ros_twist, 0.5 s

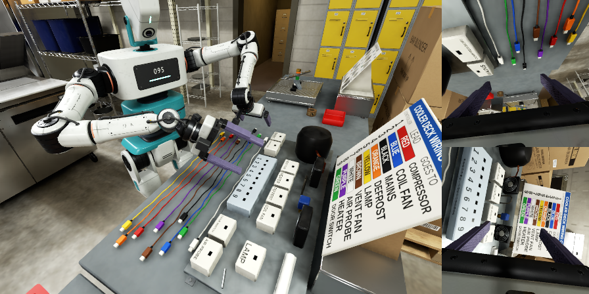R 651 -31 212, 72 53 -44, 43 15 89, 128. L 420 317 130, -19 68 -71, -96 -27 0, 128. Base. Camera 971 -449 599, -60 58 -55, 71 71 -3

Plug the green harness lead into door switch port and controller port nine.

right_twist: {linear: {x: -0.121, y: -0.056, z: -0.130}, angular: {x: -0.67, y: 0.94, z: -0.33}}
right_gripper: {position: 0.128}
left_twist: {linear: {x: 0.000, y: 0.000, z: 0.000}, angular: {x: 0.00, y: 0.00, z: 0.00}}
left_gripper: {position: 0.128}
cmd_vel: {linear: {x: 0.000, y: 0.000}, angular: {z: 0.000}}
